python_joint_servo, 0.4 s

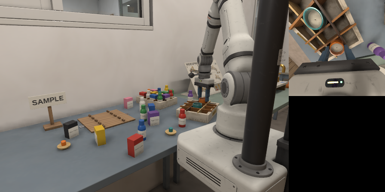R joints 32 24 122 -1 34 -116, 424 -233 73, -1 0 -100, 100 -9 -1, 48. Torso joints 521. Base. Camera -288 583 368, 83 -49 -25, -51 -86 -3
arm.servo_j([0.564, 0.413, 2.136, -0.015, 0.598, -2.031])
arm.gripper.move(0.048)
torso.move(0.521)
base.move(0.000, 0.000, 0.000)

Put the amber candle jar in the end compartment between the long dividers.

arm.servo_j([0.564, 0.428, 2.137, -0.016, 0.583, -2.030])
arm.gripper.move(0.060)
